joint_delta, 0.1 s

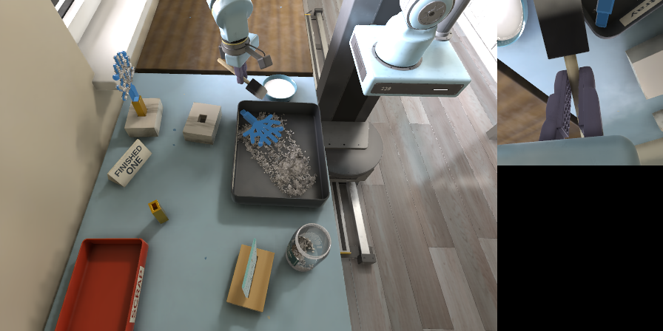R joints 93 51 43 84 -50 74 52, 288 -522 107, 6 12 -99, 89 -47 -1, 9. Torso joints 485. Base. Camera 865 -497 614, -51 0 -86, -2 100 1

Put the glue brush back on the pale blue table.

R506523518468460568298491 T501
